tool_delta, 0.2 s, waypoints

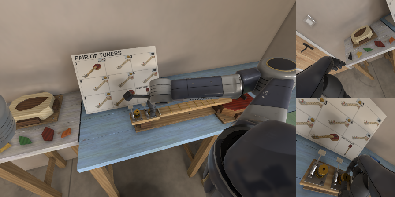R 17 471 421, 0 100 0, -5 0 100, 9, tips 18 30 106, 18 64 108, 6 45 63, -10 42 56, -22 41 51. L -537 302 43, 0 100 0, 53 0 -85, 96, tips 15 12 123, 21 -106 124, 4 -106 125, -13 -107 122, -28 -104 102. Base. Camera 1370, 0 68 73, 100 0 0

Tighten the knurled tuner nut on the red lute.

R501498501500500585491t500502499i500498499m500500500r500500500l500500500 L500500500500500500500 B501500500
